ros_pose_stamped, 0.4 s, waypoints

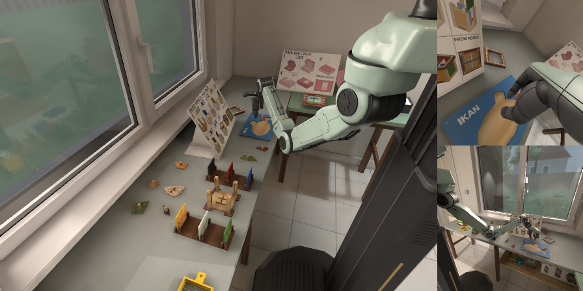R 424 -630 103, 0 -1 -100, 27 -96 1, 12, tips 19 34 149, 21 78 151, 8 52 89, -14 48 80. Base. Camera 280 617 779, 23 -78 -59, -96 -27 -2
pose: {position: {x: 0.4239, y: -0.6305, z: 0.1032}, orientation: {x: 0.991, y: 0.137, z: 0.000, w: 0.006}}
gripper: {position: 0.0119}
thumb: {thumb_x: 0.0192, thumb_y: 0.0343, thumb_z: 0.1487}
index: {index_x: 0.0208, index_y: 0.0782, index_z: 0.1507}
middle: {middle_x: 0.0083, middle_y: 0.0523, middle_z: 0.0890}
ring: {ring_x: -0.0135, ring_y: 0.0483, ring_z: 0.0796}
base: {forward: 0.0000, left: 0.0000, turn_left: 0.000}

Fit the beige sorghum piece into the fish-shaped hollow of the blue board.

pose: {position: {x: 0.4639, y: -0.4966, z: 0.1184}, orientation: {x: 0.988, y: 0.154, z: -0.003, w: 0.001}}
gripper: {position: 0.0117}
thumb: {thumb_x: 0.0192, thumb_y: 0.0341, thumb_z: 0.1487}
index: {index_x: 0.0207, index_y: 0.0785, index_z: 0.1507}
middle: {middle_x: 0.0083, middle_y: 0.0523, middle_z: 0.0888}
ring: {ring_x: -0.0135, ring_y: 0.0483, ring_z: 0.0795}
